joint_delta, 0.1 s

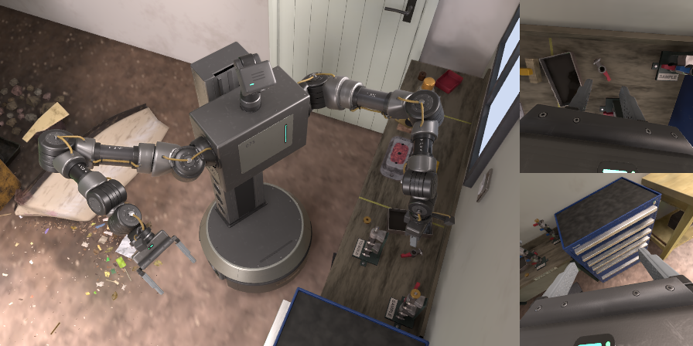R joints 62 129 -51 144 -28 6 -62, 352 -466 334, 83 20 -53, 20 -98 -6, 110. L joints 111 24 -118 85 -72 10 -9, 626 253 152, 17 7 -98, 36 -93 0, 49. Torso joints 597. Base. Camera 891 -504 1560, -46 29 -84, 57 82 -4

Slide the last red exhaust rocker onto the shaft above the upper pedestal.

L492486485484500496590500 B500500500
